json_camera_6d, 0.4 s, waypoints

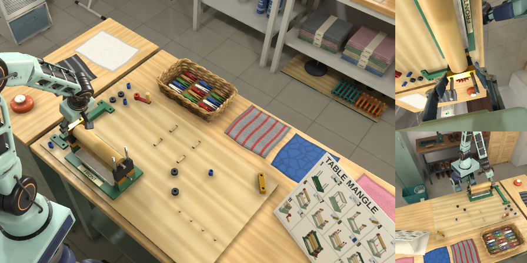R -431 -25 1380, -32 37 87, -64 59 -49, 75. Base. Camera 1253, 3 -61 -79
{"arm": {"position": [-0.431, -0.025, 1.380], "rotation": [0.695, 0.717, -0.050, -0.644, 0.591, -0.486], "gripper": 0.075}, "base": [0.000, 0.000, 0.000]}

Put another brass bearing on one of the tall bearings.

{"arm": {"position": [-0.431, -0.024, 1.381], "rotation": [0.695, 0.717, -0.050, -0.644, 0.591, -0.487], "gripper": 0.066}, "base": [0.000, 0.000, 0.000]}
